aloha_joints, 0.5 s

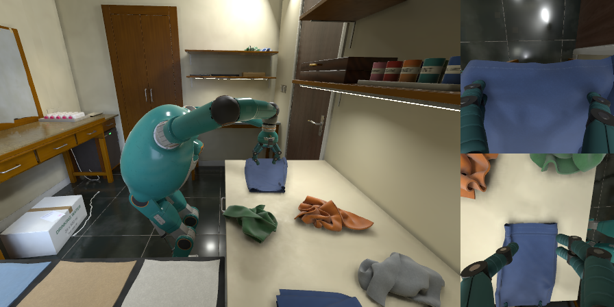R joints 135 72 -101 103 -67 82 55, 499 -204 969, -1 0 -100, -100 0 1, 59, tips 0 -39 145, 12 38 147, -12 38 147. L joints 99 56 -73 80 88 -84 -138, 591 201 813, 0 1 -100, 100 -7 0, 126, tips 0 87 139, 12 -86 141, -12 -87 141. Torso joints 397. Base. Camera 300 -1097 1347, 3 93 -36, 100 -3 1
[1.734, 0.977, -1.277, 1.398, 1.539, -1.474, -2.406, 1.00, 0.000, 0.087, 0.139, 0.012, -0.086, 0.141, -0.012, -0.087, 0.141, 2.362, 1.262, -1.759, 1.803, -1.171, 1.426, 0.951, 0.47, 0.000, -0.039, 0.145, 0.012, 0.038, 0.147, -0.012, 0.038, 0.147, 0.397, 0.000, 0.000, 0.000]

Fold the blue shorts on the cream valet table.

[1.782, 1.009, -1.244, 1.416, 1.571, -1.545, -2.410, 1.00, 0.000, 0.087, 0.140, 0.012, -0.086, 0.141, -0.012, -0.086, 0.141, 2.362, 1.261, -1.759, 1.803, -1.171, 1.426, 0.951, 0.48, 0.000, -0.039, 0.145, 0.012, 0.038, 0.147, -0.012, 0.038, 0.147, 0.397, 0.000, 0.000, 0.000]
